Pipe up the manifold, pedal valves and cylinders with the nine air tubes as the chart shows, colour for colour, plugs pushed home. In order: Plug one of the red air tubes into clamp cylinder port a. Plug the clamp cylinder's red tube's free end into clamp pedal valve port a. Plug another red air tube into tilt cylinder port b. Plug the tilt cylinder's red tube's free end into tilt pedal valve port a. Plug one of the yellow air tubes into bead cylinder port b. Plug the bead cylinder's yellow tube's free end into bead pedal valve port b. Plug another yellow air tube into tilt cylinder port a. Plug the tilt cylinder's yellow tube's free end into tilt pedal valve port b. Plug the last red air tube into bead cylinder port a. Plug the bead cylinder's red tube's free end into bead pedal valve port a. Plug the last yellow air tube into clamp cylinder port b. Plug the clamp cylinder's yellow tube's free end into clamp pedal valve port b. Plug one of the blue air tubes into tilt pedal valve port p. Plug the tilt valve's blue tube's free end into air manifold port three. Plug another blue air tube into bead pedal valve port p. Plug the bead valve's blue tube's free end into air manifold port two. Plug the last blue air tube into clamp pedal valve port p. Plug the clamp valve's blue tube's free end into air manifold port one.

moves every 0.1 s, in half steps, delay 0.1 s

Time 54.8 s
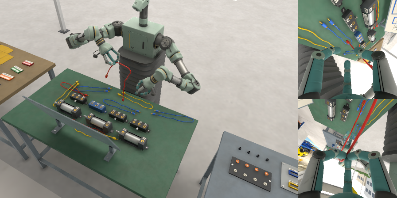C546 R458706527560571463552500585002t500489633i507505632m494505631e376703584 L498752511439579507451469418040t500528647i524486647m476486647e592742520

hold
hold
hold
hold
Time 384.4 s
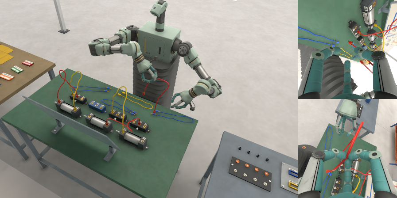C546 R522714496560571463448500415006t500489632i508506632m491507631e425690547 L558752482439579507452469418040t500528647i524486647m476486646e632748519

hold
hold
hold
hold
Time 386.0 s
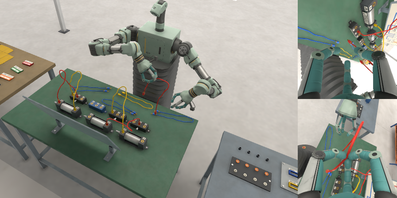C546 R522714496560571463448500415006t500489632i508506632m491507631e425690547 L558752482439579507452469418040t500528647i524486647m476486646e632748519

hold
hold
hold
hold
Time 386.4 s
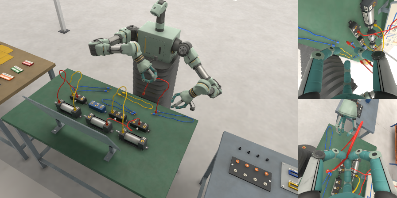C546 R522714496560571463448500415006t500489632i508506632m491507631e425690547 L558752482439579507452469418040t500528647i524486647m476486646e632748519

hold
hold
hold
hold
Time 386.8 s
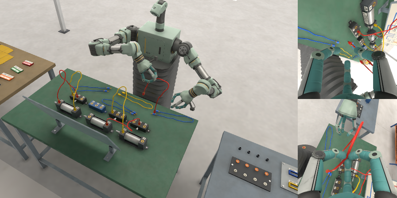C546 R522714496560571463448500415006t500489632i508506632m491507631e425690547 L558752482439579507452469418040t500528647i524486647m476486646e632748519

hold
hold
hold
hold
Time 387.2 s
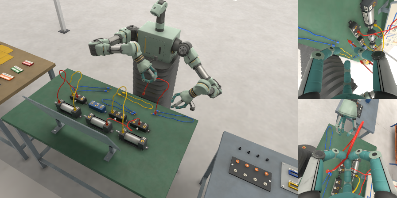C546 R522714496560571463448500415006t500489632i508506632m491507631e425690547 L558752482439579507452469418040t500528647i524486647m476486646e632748519

hold
hold
hold
hold
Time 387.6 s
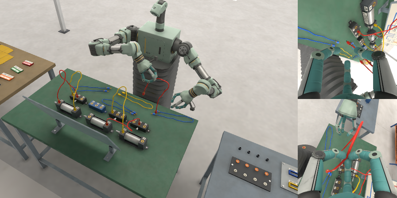C546 R522714496560571463448500415006t500489632i508506632m491507631e425690547 L558752482439579507452469418040t500528647i524486647m476486646e632748519

hold
hold
hold
hold
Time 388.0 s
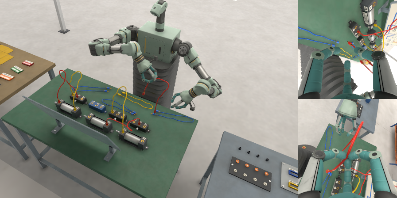C546 R522714496560571463448500415006t500489632i508506632m491507631e425690547 L558752482439579507452469418040t500528647i524486647m476486646e632748519

hold
hold
hold
hold
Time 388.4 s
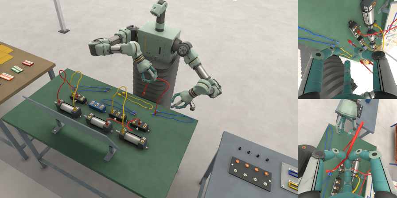C546 R522714496560571463448500415006t500489632i508506632m491507631e425690547 L558752482439579507452469418040t500528647i524486647m476486646e632748519

hold
hold
hold
hold
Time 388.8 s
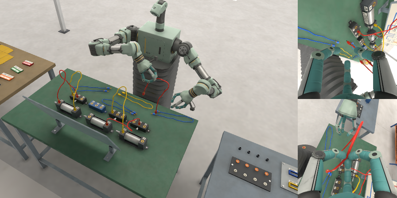C546 R522714496560571463448500415006t500489632i508506632m491507631e425690547 L558752482439579507452469418040t500528647i524486647m476486646e632748519

hold
hold
hold
hold
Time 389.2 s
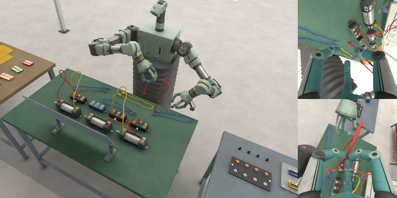C546 R522714496560571463448500415006t500489632i508506632m491507631e425690547 L558752482439579507452469418040t500528647i524486647m476486646e632748519

hold
hold
hold
hold
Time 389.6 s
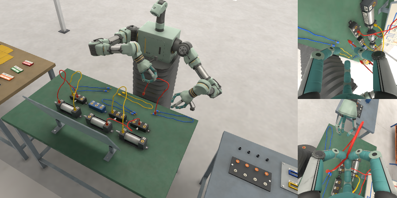C546 R522714496560571463448500415006t500489632i508506632m491507631e425690547 L558752482439579507452469418040t500528647i524486647m476486646e632748519

hold
hold
hold
hold
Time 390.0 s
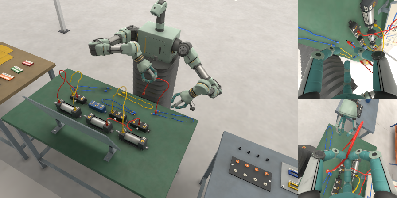C546 R522714496560571463448500415006t500489632i508506632m491507631e425690547 L558752482439579507452469418040t500528647i524486647m476486646e632748519

hold
hold
hold
hold
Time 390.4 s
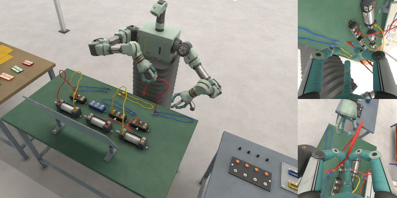C546 R522714496560571463448500415006t500489632i508506632m491507631e425690547 L558752482439579507452469418040t500528647i524486647m476486646e632748519

hold
hold
hold
hold
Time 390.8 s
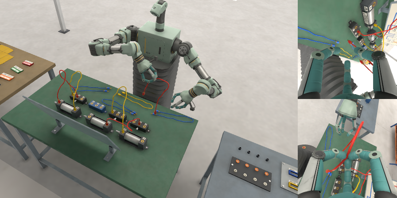C546 R522714496560571463448500415006t500489632i508506632m491507631e425690547 L558752482439579507452469418040t500528647i524486647m476486646e632748519

R500520506 L492520508e481528507
R501546510 L483546513
R501578512 L472582520
R504592513 L465604524
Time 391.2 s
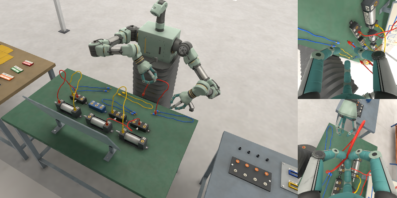C546 R522718496560571463448500415006t500489632i508506632m491507631e425692547 L557757482439579507452469418040t500528647i524486647m476486646e631751520

R504588513 L464614527e437598559
R503574512 L464610527e432592560
R503556510 L471592523
R500544508 L476570517
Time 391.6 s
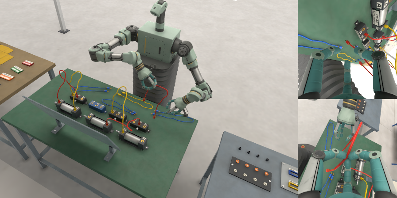C546 R522730498560571463448500415006t500489632i508506632m491507631e424701547 L552772485439579507451469418040t500528647i524486647m476486646e622765528

R500536506 L487542512
R499532504
R499520502 L497506505
R501510502
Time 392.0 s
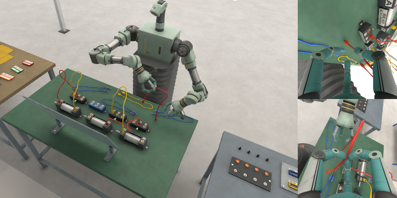C546 R523738498560571463448500415006t500489632i508506632m491507631e424706548 L549781487439579507452469418040t500528647i524486647m476486646e617772534

hold
R499500504
R499498504
hold
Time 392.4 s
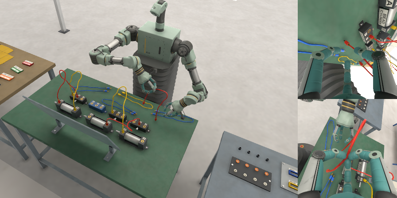C546 R523739498560571463448500415006t500489632i508506632m491507631e424707548 L549782487439579507452469418040t500528647i524486647m476486646e616772534

hold
hold
hold
hold
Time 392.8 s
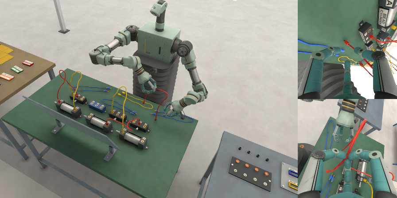C546 R523739498560571463448500415006t500489632i508506632m491507631e424707548 L549782487439579507452469418040t500528647i524486647m476486646e616772534

hold
hold
hold
hold
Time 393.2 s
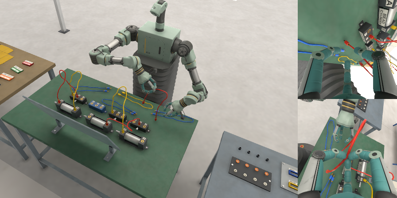C546 R523739498560571463448500415006t500489632i508506632m491507631e424707548 L549782487439579507452469418040t500528647i524486647m476486646e616772534

hold
hold
hold
hold
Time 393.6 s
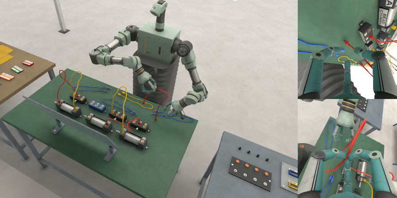C546 R523739498560571463448500415006t500489632i508506632m491507631e424707548 L549782487439579507452469418040t500528647i524486647m476486646e616772534

hold
hold
L483516507505500496500
L467538509510502491500
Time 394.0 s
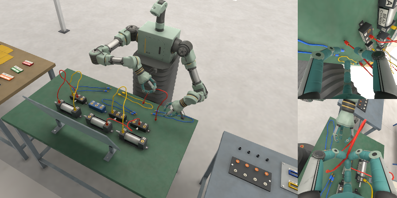C546 R523739498560571463448500415006t500489632i508506632m491507631e424707548 L549782487439579507452469418040t500528647i524486647m476486646e616772534

L450558514513502488500
L442568516513500486500e435528497
L440572517509500489500
L443568518
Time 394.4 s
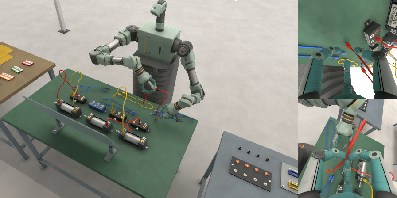C546 R523739498560571463448500415006t500489632i508506632m491507631e424707548 L543789489443581512450477417040t500528647i524486647m476486646e611775533

L448560516503500497500
L459550516
L472532510
L485516506
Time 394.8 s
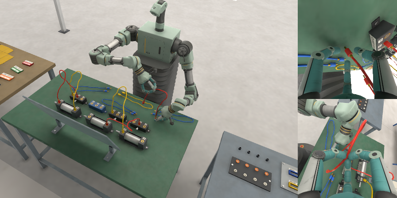C546 R523739498560571463448500415006t500489632i508506632m491507631e424707548 L534801491445582515449481416040t500528647i524486647m476486646e601780537

hold
hold
hold
hold
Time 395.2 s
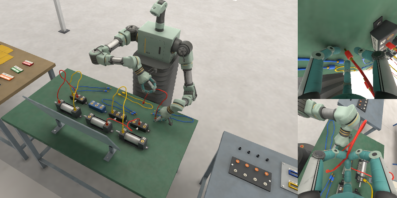C546 R523739498560571463448500415006t500489632i508506632m491507631e424707548 L533802491445583515449481416040t500528647i524486647m476486646e598782538

hold
hold
hold
hold
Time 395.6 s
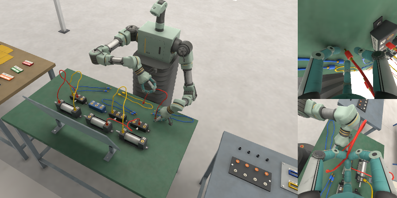C546 R523739498560571463448500415006t500489632i508506632m491507631e424707548 L533802491445582515449481416040t500528647i524486647m476486646e598782538

hold
L495498505t500495500i496503500m504502500
L493498506
L491498507t500495500i496503500m504502500
Lt500495500i495502500m504502500
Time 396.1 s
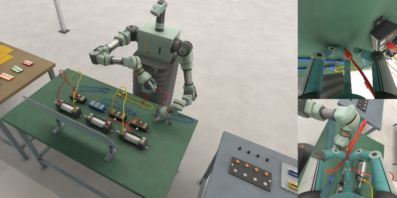C546 R523739498560571463448500415006t500489632i508506632m491507631e424707548 L532802492445582515449481416034t500524647i522487647m478487647e598782539

L497496503t500495500i495502500m504502500
Lt500495500i495502500m504502500
Lt500495500i495503500m504503500
Lt500495500i496503500m504503500
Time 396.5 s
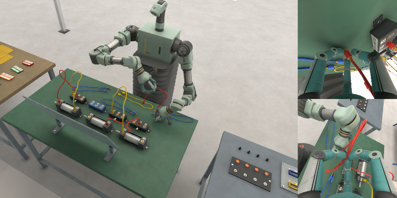C546 R523739498560571463448500415006t500489632i508506632m491507631e424707548 L532802492445582515449481416023t500519647i517490647m482490647e597782539

Lt500495500i495503500m504503500
Lt500495500i495503500m505502500
Lt500495498i493504497m507504497
Lt500485491i481511487m520512487
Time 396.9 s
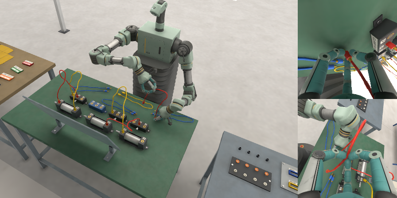C546 R523739498560571463448500415006t500489632i508506632m491507631e424707548 L532802492445582514449481416015t500514647i513492648m485491647e598782539

Lt500476484i470518475m530518475
Lt500474482i469518473m533519472
Lm532519473
Li471517475
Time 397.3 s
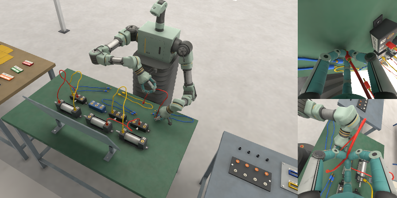C546 R523739498560571463448500415006t500489632i508506632m491507631e424707548 L532802492445583515449481416010t500512646i510494645m488492646e598782539

Lm531520473
Lt500476484
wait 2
R478500502492508494500 L504472501496502493500e506488476
R457500502486516485500 L508444498492506488500m530521473
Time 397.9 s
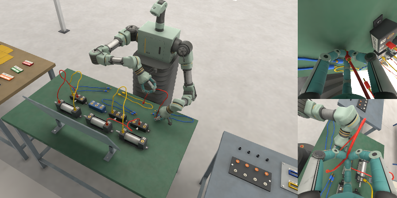C546 R523739498560571463448500415006t500489632i508506632m491507631e424707548 L532802492445583515449481416009t500512645i510494645m488492646e598782539

R430502503477526475500 L507406488488510478500
R414502505470530467500 L506384476484512473500
R406504505467532463500 L496378447484512471500e518384348
R408506505469530463500 L481390418487512475500e482382351
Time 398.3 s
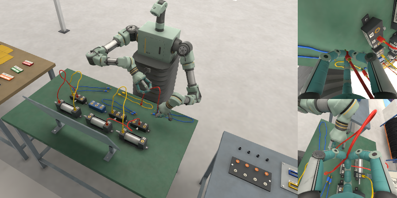C546 R514739497562560450439498421006t500489632i508506632m491507631e415716557 L533791490454588512444481419009t500512645i510494645m487492646e603774526

R422506505473526468500 L463418388493508481500e443400375
R439504504479520475500 L449446369495506489500e416418399
R462502504485514483500 L438470359
L435484354
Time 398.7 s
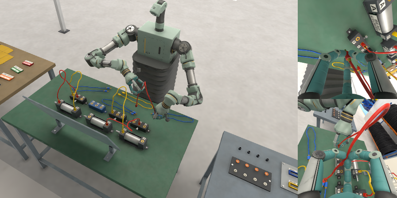C546 R500740497563538432427499432006t500489632i508506631m491507631e407732574 L527777471466593509437485424009t500512645i510494645m487492646e598757505

L430492353
R499498502 L431496355i471516476m530522473
L435500369
L440504390
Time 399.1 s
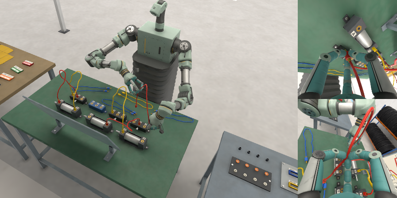C546 R499740497562535429425500434006t500489632i508506631m491507631e407736578 L517776447466593509437485424009t500512645i510494645m487492646e578749496

L449516429498500499500
L459528466
L475528492
hold
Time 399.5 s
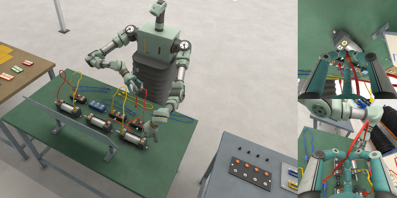C546 R498740497562534429425500434006t500489632i508506632m491507631e407736578 L510777435466594510437485424009t500512645i510494645m487492646e561738491

hold
hold
hold
L501498504
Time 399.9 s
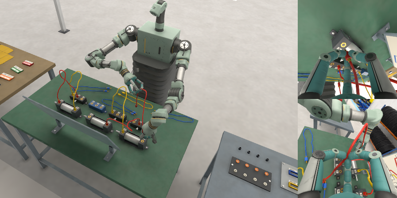C546 R499740497562535429425500434006t500489632i508506632m491507631e407736578 L508780435466594509437484424009t500512645i509494645m487492646e560738492

hold
hold
hold
hold
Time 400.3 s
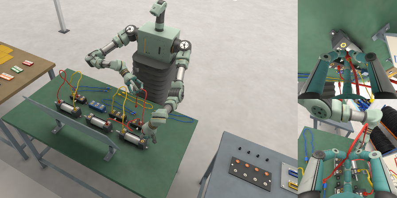C546 R499740497562535429425500434006t500489632i508506632m491507631e407736578 L508780435466594508437484424009t500512645i509494645m487493646e560738492

hold
R502496501
L504496505
hold
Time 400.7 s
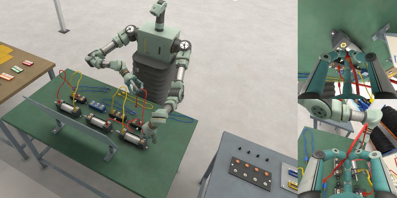C546 R499740497562535429425500434006t500489632i508506632m491507631e407736578 L508780435466594508437484424009t500512645i509494645m487493646e560738492

Lt499475483i472516477m530522472
hold
R503498503
Lt499476484i473517478m531522472
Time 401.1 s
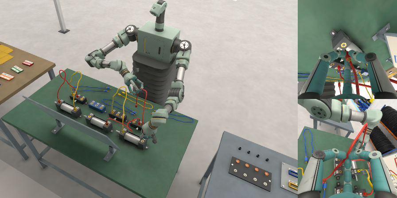C546 R499740497562535429425500434006t500489632i508506632m491507631e407736578 L508780435466594509437484424009t500512645i509493645m487493646e560738492

hold
hold
Lt499475484
hold
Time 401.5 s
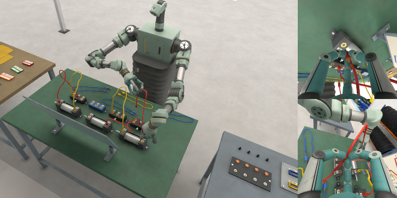C546 R499740497562535429425500434006t500489632i508506632m491507631e407736577 L508780435466594508437484424009t500512645i509494645m486493646e560739492

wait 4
Lt499475484i474516479
Lt499475484
Lt499475484
Lt499475484
L501500504t499475484
L502514501501500502500t499475483i475517479
L502526501499500504500t499475483m532521471
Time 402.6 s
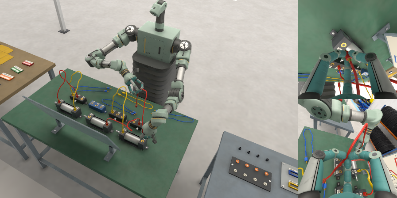C546 R499740497562535429425500434006t500489632i508506632m491506631e407736577 L508780435466594508437484424010t500512645i509494645m486493646e560738492

L502530501t498475483
L502524501t498475484
Ri496496497 L503516503t498475484
L501514504t498475484i475516480
